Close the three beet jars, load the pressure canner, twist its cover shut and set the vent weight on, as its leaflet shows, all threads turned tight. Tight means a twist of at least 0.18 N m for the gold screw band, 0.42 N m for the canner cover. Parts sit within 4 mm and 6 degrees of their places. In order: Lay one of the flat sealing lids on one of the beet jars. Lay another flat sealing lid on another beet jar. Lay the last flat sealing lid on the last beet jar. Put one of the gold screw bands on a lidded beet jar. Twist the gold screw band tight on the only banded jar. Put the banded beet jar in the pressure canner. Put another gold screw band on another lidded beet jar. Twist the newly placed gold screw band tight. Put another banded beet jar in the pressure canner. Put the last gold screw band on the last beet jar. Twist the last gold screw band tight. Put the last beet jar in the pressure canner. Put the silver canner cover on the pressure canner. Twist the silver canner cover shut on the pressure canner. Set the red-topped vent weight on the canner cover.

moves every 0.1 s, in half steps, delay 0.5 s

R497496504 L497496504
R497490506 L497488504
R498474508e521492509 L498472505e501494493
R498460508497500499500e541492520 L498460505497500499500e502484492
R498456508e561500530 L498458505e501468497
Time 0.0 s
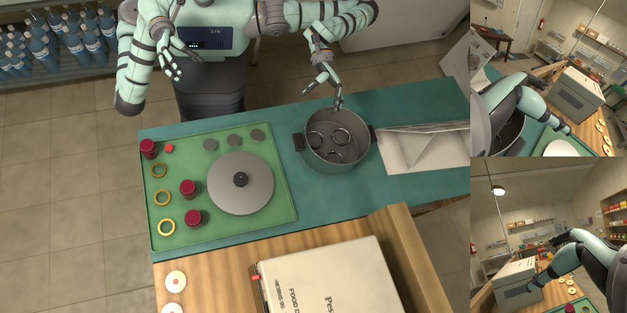C567 R477653374577531444458459419080t513490603i518589604m503590605e424709386 L564688373449531420414491551081t513510603i518411604m503411605e615697469

R497470504500500500500e587518541 L497470504e501470497
R498488497e614530551 L497486499502500499500e499484494
R497502495502502499500e585526537
Re536512514
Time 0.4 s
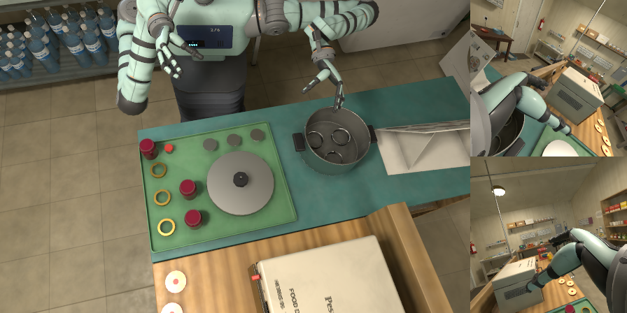C567 R477649374577531444458459419080t513490603i518589604m503590605e427708386 L564684373449531419414491551081t513510603i518411604m503411605e615696468

hold
R495496503 L495494503500500500500
hold
B501495502
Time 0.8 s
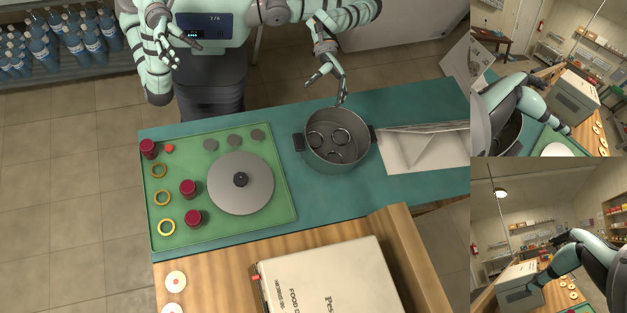C567 R477644374578531445459459419080t513490603i518589604m503590605e446710395 L564679374449531419414492551081t513510603i518411604m503411605e615691468

B503484507
B505472512
B507461517
B510451521
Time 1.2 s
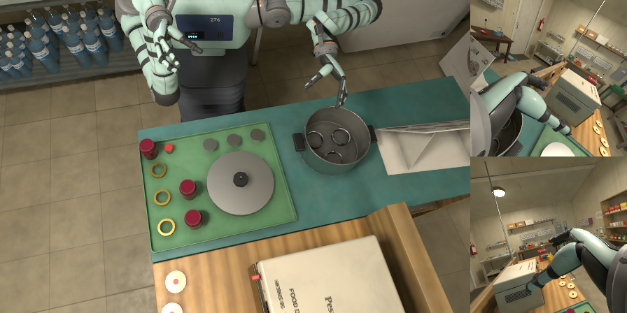C567 R477644373577531444458459419080t513490603i518589604m503590605e451712397 L564679373449531420414491551081t513510603i518411604m503411605e615691467

B511444523
B512441525
B512440526
B511442525
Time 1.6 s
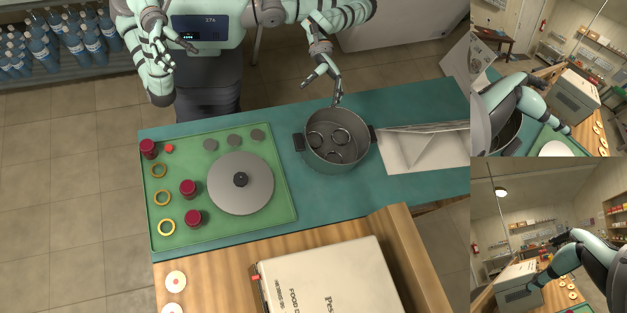C567 R473644372578531446460459418080t513490603i518589604m503590605e446712395 L560680374451531418413491548081t513510603i518411604m503411605e609690469

B510447523
R500496504 B509455519
B507465515
B505476510
